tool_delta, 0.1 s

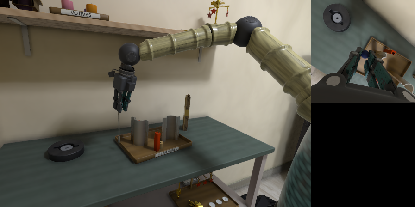R -144 226 742, -19 96 18, 68 0 73, 19. Base. Camera 453, 1 27 96, 100 -5 0

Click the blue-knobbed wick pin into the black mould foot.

R526455508501501499491 B500500500
